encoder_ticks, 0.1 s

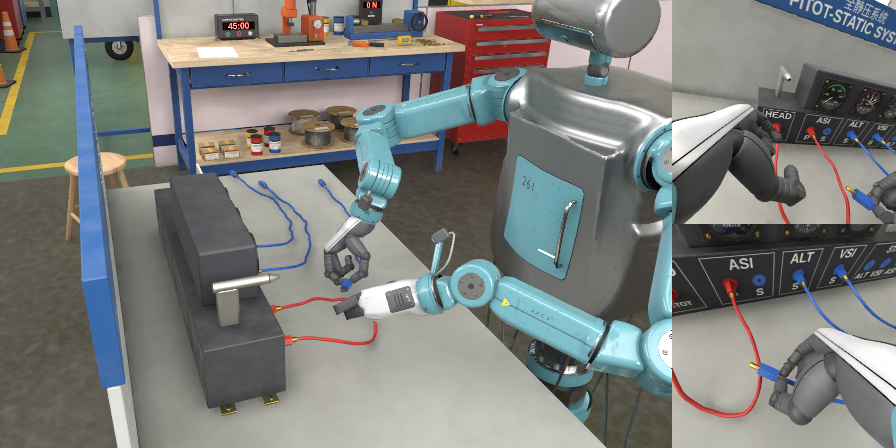R joints 74 36 -84 108 50 -78 130, 492 -87 53, -2 56 -83, 65 -62 -43, 0, tips 17 34 107, 19 54 108, 6 44 64. L joints 42 38 -49 109 32 -42 89, 543 60 116, 15 -81 -57, -98 -18 0, 24, tips 17 -20 106, 16 -74 107, 6 -43 75. Torso joints 327. Base. Camera 905 888 710, -33 -84 -44, -93 35 2
2885,2459,1097,3281,2619,1161,3522,0,17,34,107,19,54,108,6,44,64,2528,2482,1486,3291,2416,1571,3059,24,17,-20,106,16,-74,107,6,-43,75,327,0,0,2048

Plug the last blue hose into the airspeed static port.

2896,2434,1129,3211,2660,1147,3564,0,18,40,105,20,48,105,6,45,63,2527,2482,1486,3291,2417,1572,3058,24,16,-19,106,16,-75,107,6,-43,74,328,0,0,2048
